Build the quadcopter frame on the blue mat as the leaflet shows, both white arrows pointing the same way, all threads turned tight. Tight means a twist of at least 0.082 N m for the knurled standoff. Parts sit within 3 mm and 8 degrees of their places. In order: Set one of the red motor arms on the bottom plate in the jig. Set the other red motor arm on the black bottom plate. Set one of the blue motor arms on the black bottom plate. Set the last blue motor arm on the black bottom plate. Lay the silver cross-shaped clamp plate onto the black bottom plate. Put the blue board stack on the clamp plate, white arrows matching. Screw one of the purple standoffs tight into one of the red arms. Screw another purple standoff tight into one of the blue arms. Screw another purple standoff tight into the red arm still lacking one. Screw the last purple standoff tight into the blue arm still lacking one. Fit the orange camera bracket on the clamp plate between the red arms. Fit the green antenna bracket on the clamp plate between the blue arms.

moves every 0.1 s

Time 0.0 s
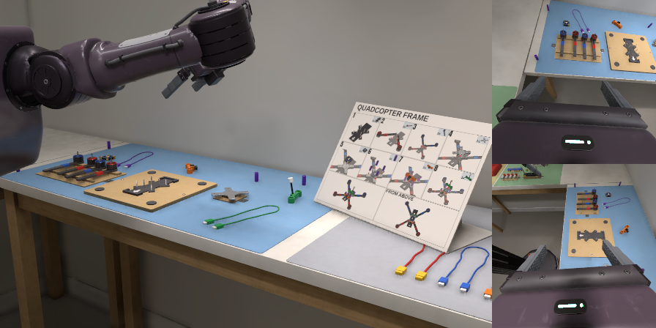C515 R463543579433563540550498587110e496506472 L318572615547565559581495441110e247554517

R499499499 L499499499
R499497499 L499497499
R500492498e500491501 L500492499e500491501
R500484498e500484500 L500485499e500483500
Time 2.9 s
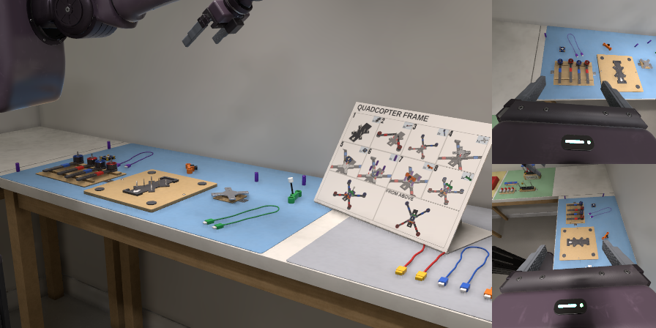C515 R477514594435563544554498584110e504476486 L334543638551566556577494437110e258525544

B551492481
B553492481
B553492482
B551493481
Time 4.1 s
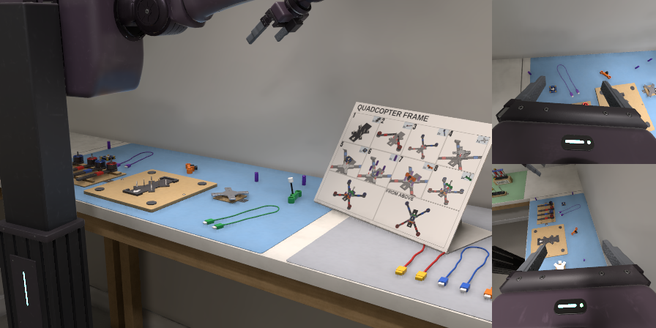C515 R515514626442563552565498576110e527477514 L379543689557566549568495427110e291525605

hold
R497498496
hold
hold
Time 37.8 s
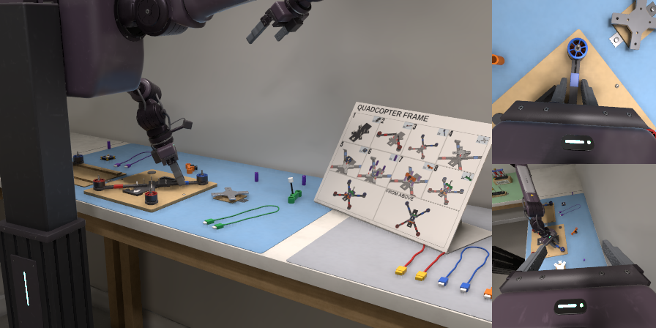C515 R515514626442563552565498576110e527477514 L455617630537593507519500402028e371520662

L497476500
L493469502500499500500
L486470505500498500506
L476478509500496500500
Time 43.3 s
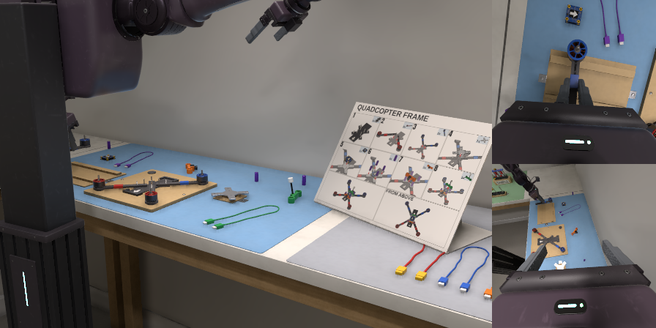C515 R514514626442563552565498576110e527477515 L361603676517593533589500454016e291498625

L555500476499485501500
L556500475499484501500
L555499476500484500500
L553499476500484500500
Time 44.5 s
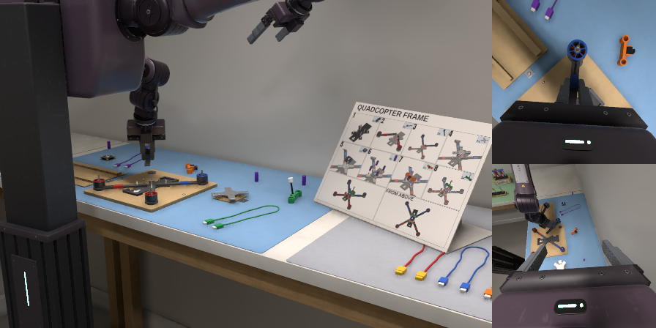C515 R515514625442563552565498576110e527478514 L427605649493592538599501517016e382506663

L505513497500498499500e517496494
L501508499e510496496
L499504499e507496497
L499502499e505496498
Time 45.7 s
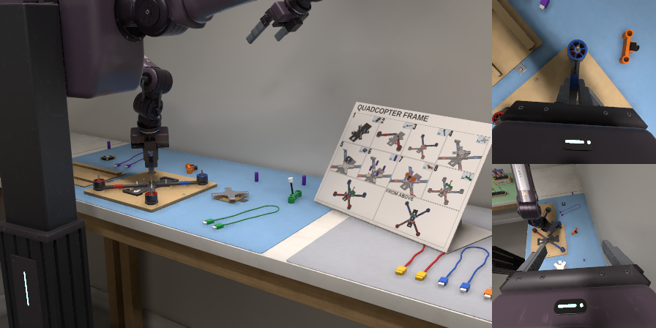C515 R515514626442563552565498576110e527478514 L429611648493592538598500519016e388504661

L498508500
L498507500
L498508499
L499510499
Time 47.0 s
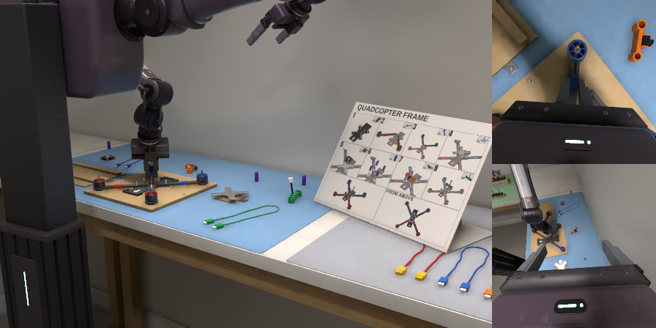C515 R515515625443563552567500574110e527479514 L429619648493592538598500518016e389509660

R504517497494508502500e500500498
R504522497492511502500e501505498
R504526496491513503500e501508497
R503531495490515504500e501511496
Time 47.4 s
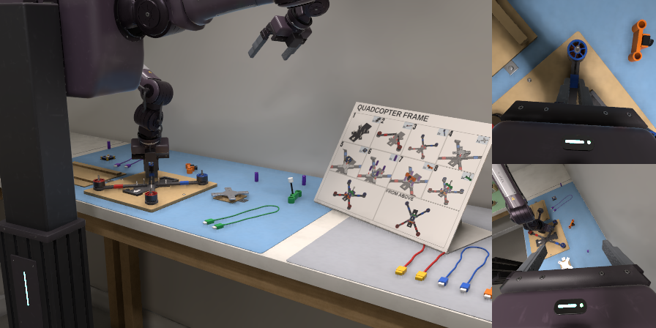C515 R518527625450568554579512560110e527482513 L429619648493592538598500518016e389509660

R502535494489516504500e501512497
R500539493488517504500e501513498
R497542493487518505500e501513500
R493544493486519505500e503518501
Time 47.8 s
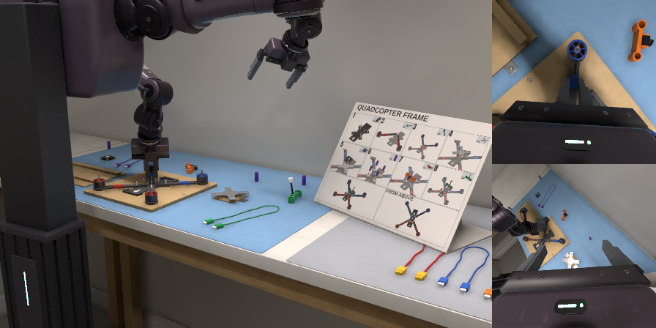C515 R518545622459575552590527533110e528487512 L429619648493592538598500518016e389509660

R489545492485519504500e504522504
R485544492485518503500e504523506
R482545491485518502500e503524507
R480543492486517501500e505524510
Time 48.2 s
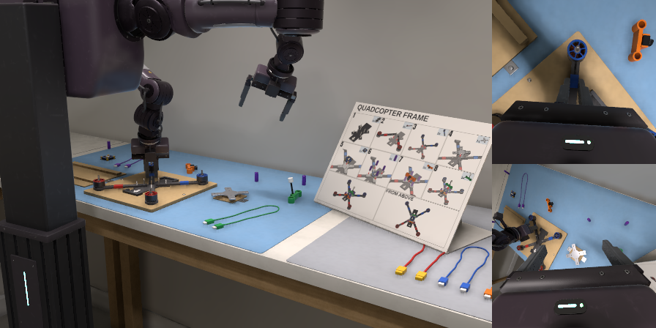C515 R512565619469584544594535499110e529495514 L429619648493592538598500518016e389509660

R477539492487516500500e505522512
R475536492488515499500e505519515
R475533492489514497500e505518517
R476529491490513495500e505515519
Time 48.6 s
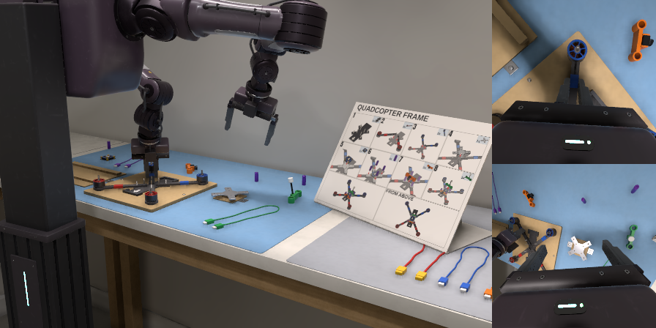C515 R502581616481592534591529472110e531503520 L429619648493592538598500518016e389509660

R478525490492512494500e504512520
R480520491494511493500e505508519
R482517490495510492500e504508522
R485513491496509492500e505506521
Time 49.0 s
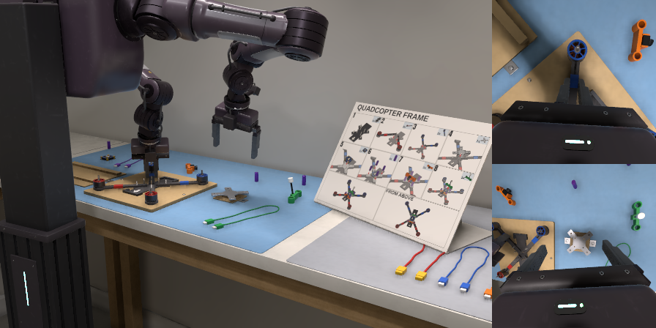C515 R494590612496596528588516455110e532507528 L429619648493592538598500518016e389509660

R488510491498507492500e503503520
R491507492500506492500e502500518
R493504493501505492500e502500517
R495502494501505492500e503500518
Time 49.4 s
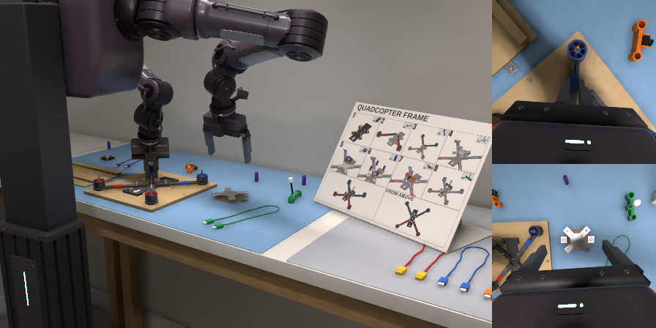C515 R491593608511595528585506448110e533508535 L429619648493592538598500518016e389509660

R497501494501504493500e502500515
R498500496502503495500e500498511
R498499496502502496500e500496509
R498499497501501496500e502499509
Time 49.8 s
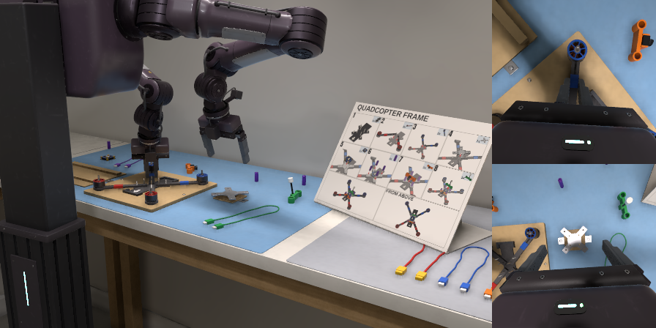C515 R491593607519593530583501444110e534507540 L429619648493592538598500518016e389509660

R499499498501501497500
hold
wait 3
R498499499
R497498499
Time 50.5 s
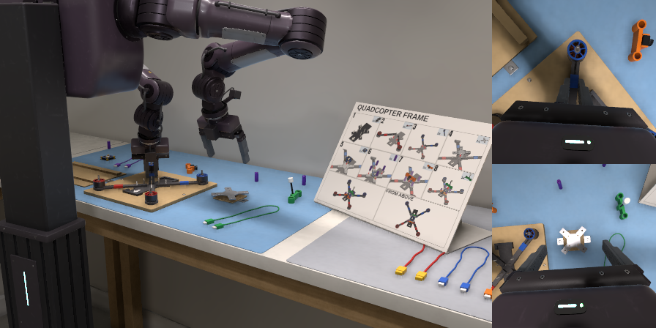C515 R491593606521593531582500443110e534507542 L429619648493592538598500518016e389509660

hold
R498499500
hold
hold
R499509499500500499460 L498501500500500500512
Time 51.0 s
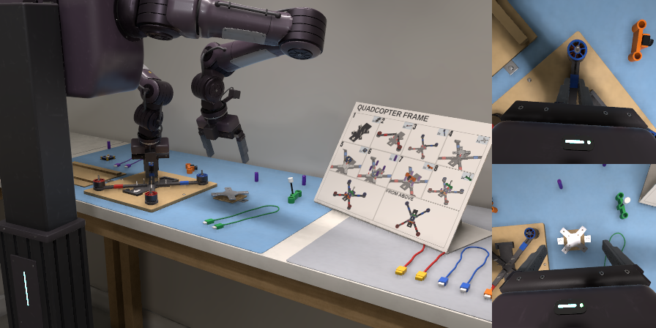C515 R491593606521593531582500443110e534507542 L429619648493592538598500518016e389509660

R499521499500500499460 L498499500
R498532500500500500460e499509499 L498492500
R498538499e498509500 L498481500
R499533499501500500460 L495471501
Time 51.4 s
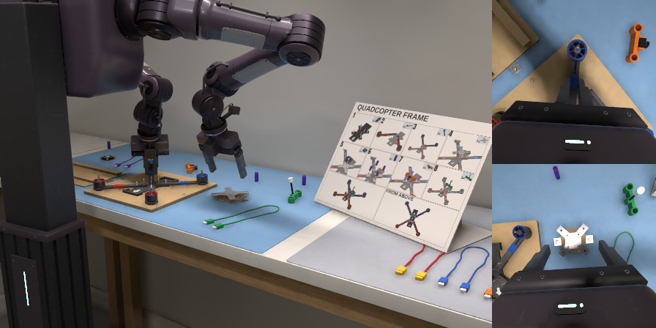C515 R491606606521593530582499443089e533511542 L429615649493592538598500518016e389506661

R499523499501500500473 L490467502500501501500e495470506
R498511499 L479471506500504502500e491464506
L469479510500506503500e478470508
L455487516499508504500
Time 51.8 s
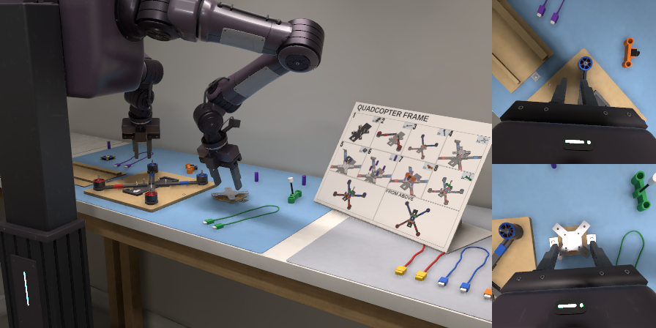C515 R491613606521593531582500443062e533513542 L422604650493592538599502514028e383493664

L444491520499510504500e444487514
L439493522499511505500
L438492522499511506500
L438491521499512505500
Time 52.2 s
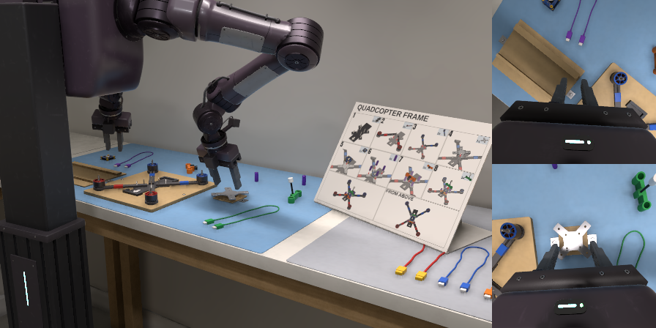C515 R490612606521593531582500443062e533513542 L395599660492592538599510497028e355486667

L439491520499512505500e419483484
L446493517499510505500e422495476
L454494515499508504500e422511467
L457495515499508504500e423522456
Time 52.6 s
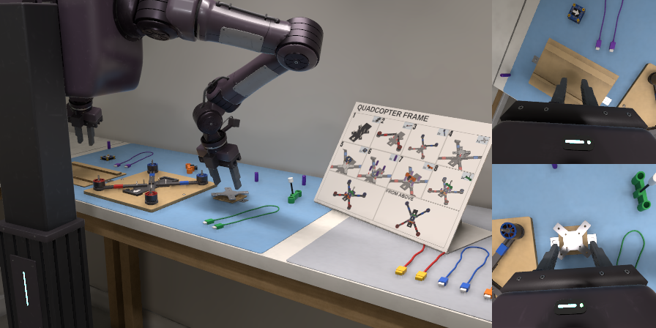C515 R490612606521593531582500443062e533513542 L371596668492592538597516482028e319485655

L457494515500508504500e429528445
L457494514500508504500e439534437
L458495513499508504500e453536436
L456496513499509504500e467527439
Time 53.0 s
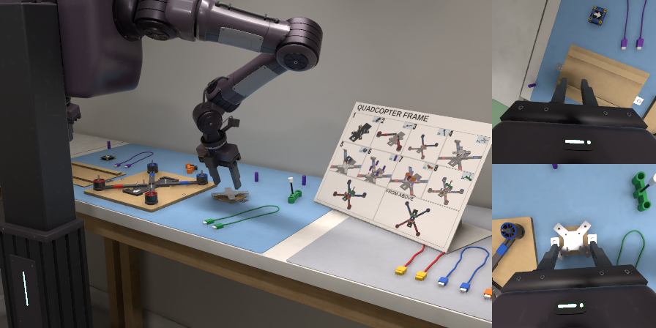C515 R490612606521593531582500443062e533513542 L352594675491592538593522470028e292499627

R501500499 L458495513500508504500e480512452
L466495510500506504500e490501471
L481496507500504502500e495498486
L491498503e498498495
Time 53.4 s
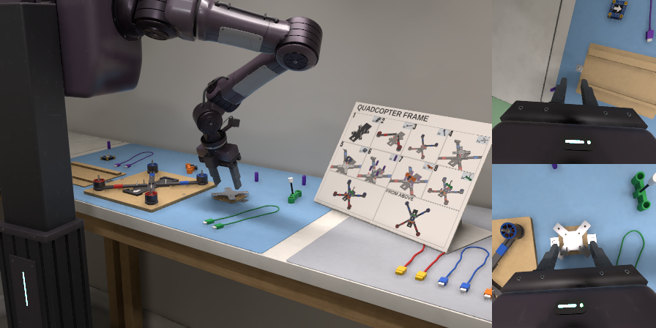C515 R490612606521593531582500443062e533513542 L339592679490592538589525461028e286502612

hold
hold
hold
hold
hold
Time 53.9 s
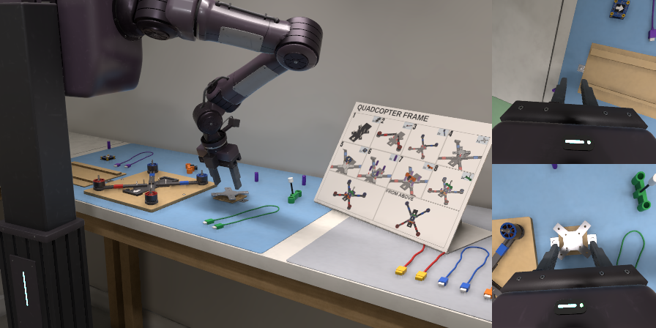C515 R490612606521593531582500443062e533513542 L337592679490592538588525461028e286502611

R501500498 L501499498
hold
hold
R501504501
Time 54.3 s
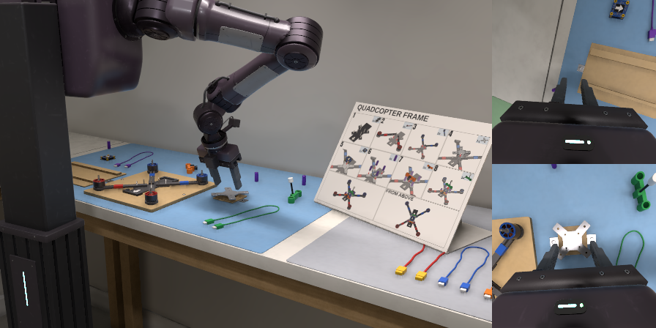C515 R491613606521593531582500443062e533513541 L338592679490592538588525461028e286502611

R501509504
R501511506
R503511505
R503510504
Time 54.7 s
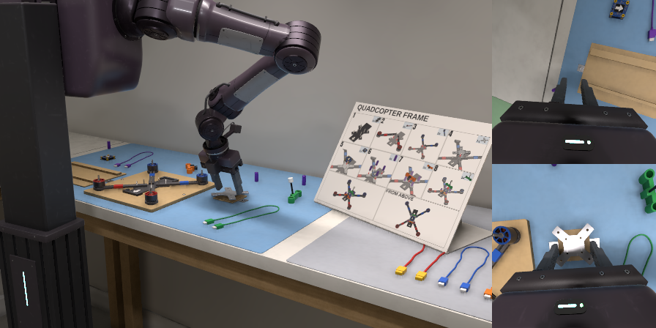C515 R492618609521593531582500443062e532515544 L338592679490592538588525461028e286502611

R502508502
R501505500
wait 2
R500499499500500500460
R500499499500500500460
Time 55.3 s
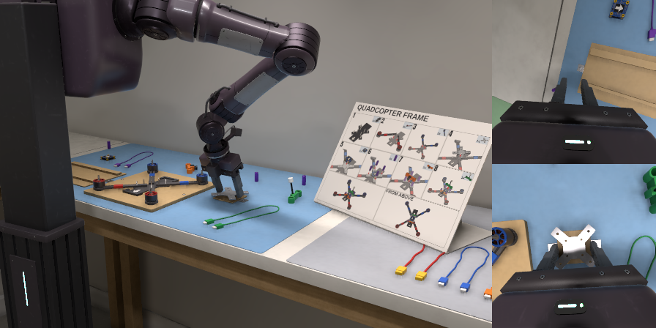C515 R492619609521593531582500443062e532516545 L338592679490592538588525461028e286502611

R500500499500500500460
hold
R500500498500500500460
R501501499500500500490
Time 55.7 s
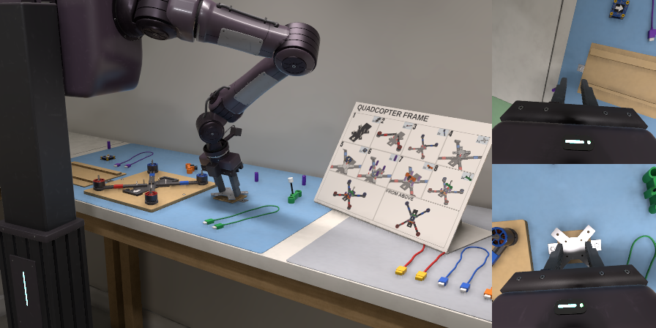C515 R492619609522593531582500443043e532516545 L337592679490592538588525461028e286502611

R501500499500500500490
R501500499500500500490
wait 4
R500491499
R499481499
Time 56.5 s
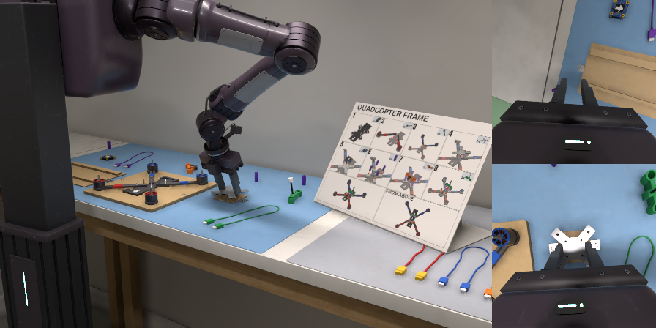C515 R492617609521593531582500443043e532515545 L338592679490592538588525461028e286502611

R496471500
R491467502
R482473505e499500525
R471483509e495509543
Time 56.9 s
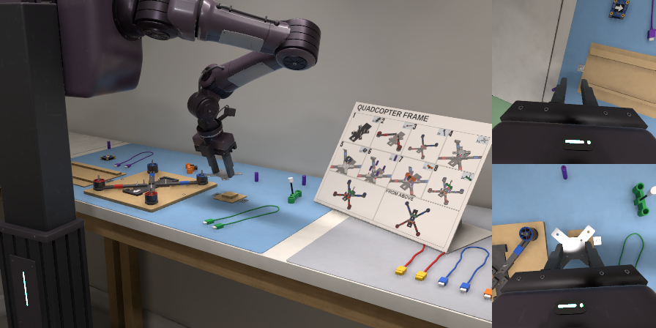C515 R486605611521593531582500443043e532513548 L338592679490592538588526461028e286502611

R458492514e485520562
R447498517e472523578
R443500518e461513585 L500500499
R445499517e454492585
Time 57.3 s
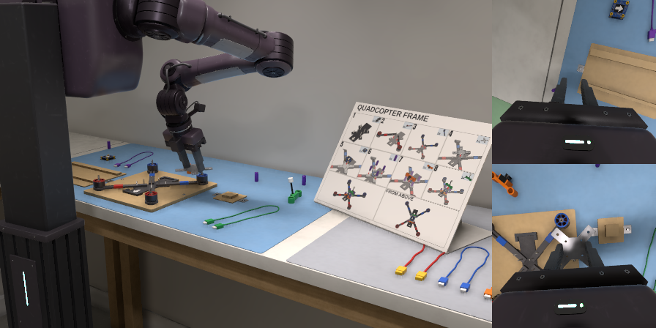C515 R463604618521593531583500444043e520521579 L338592679490592538588525461028e286502611

R445499515e444476581 L500499498
R443499515e436474569
R447501514e439477551
R457504511e448483533
